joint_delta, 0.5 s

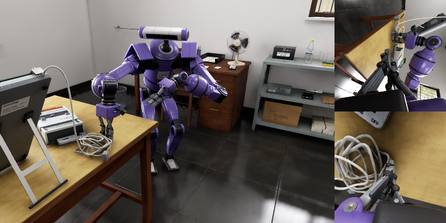R joints 88 69 -25 65 60 -100 146, 737 -460 787, 11 -12 -99, -64 75 -16, 0. L joints 87 37 -40 120 -135 57 -56, 587 -205 887, 40 -82 -41, 36 -27 89, 0. Torso joints 234. Camera 1815 -473 1376, -88 26 -40, 28 96 1

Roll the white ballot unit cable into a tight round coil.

R531486488433479519463501 L500500500500500500500500
